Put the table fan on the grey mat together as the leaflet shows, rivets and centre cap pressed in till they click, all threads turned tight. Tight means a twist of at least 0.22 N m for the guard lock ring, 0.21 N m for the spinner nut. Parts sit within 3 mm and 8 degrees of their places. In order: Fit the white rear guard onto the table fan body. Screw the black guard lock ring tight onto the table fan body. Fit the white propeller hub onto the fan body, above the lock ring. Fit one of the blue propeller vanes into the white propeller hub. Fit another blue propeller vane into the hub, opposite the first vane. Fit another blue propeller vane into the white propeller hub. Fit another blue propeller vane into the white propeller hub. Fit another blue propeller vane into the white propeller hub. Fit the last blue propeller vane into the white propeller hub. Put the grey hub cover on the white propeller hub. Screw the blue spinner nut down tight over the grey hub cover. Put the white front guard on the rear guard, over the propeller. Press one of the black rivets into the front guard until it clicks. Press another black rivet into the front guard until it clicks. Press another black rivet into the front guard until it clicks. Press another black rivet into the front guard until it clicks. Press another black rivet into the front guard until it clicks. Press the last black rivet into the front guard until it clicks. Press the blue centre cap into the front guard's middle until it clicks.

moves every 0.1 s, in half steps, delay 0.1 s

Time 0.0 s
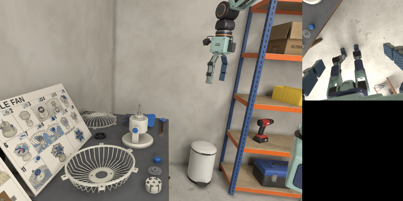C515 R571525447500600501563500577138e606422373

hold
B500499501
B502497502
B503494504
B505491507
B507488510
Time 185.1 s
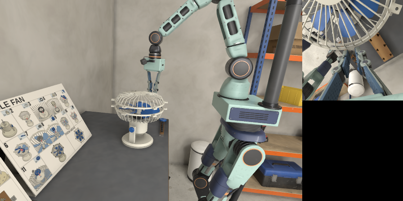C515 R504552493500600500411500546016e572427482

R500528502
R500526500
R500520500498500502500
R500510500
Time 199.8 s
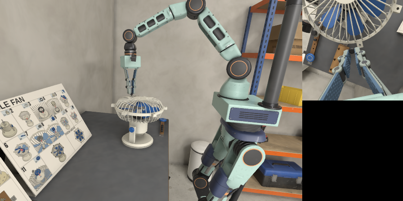C515 R473551495506599491416500446013e549443496

R487500487
R498500496
hold
hold
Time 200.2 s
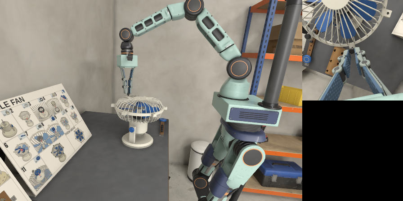C515 R471550492506599491416500446013e547445494

R500508500
R500514500
R500520500
R500520500
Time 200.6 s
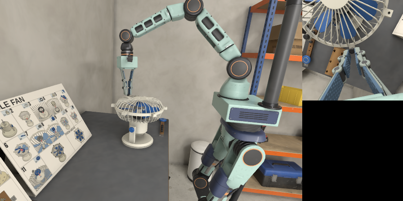C515 R471552492506599491416500446013e546446495

R500518500
R500512500
R500506500
hold
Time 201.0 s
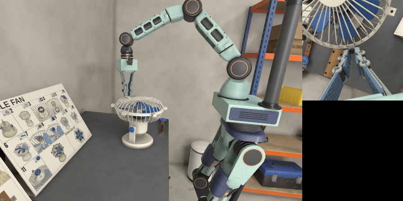C515 R471556492506599491416500446013e545447495

hold
R500504500
R500506500
R500510500
R500516500
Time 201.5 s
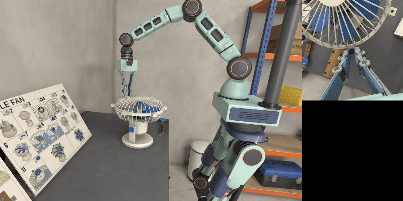C515 R471556492506599491416500446013e545447495

R500520500
R500522500
hold
hold
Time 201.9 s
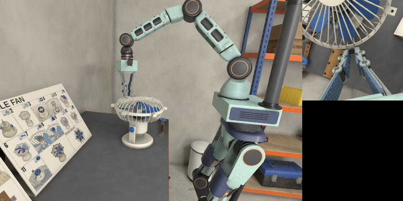C515 R471556492505599491416499446013e544447495

R500514500
R500508500
R500502500
R500498500
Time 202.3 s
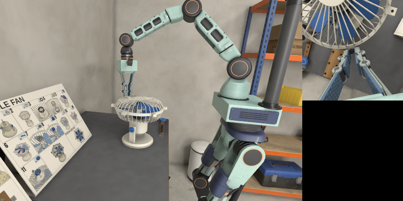C515 R471556492506599491416500446013e545447495

R500496500
hold
hold
R500496500500500500510
R500496500500500500509
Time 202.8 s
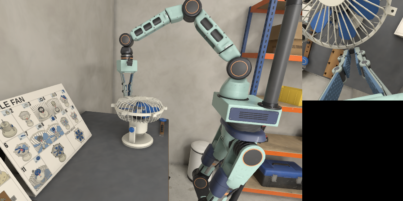C515 R471556492506599491416500446013e545447495

hold
hold
R500496500
R502484500
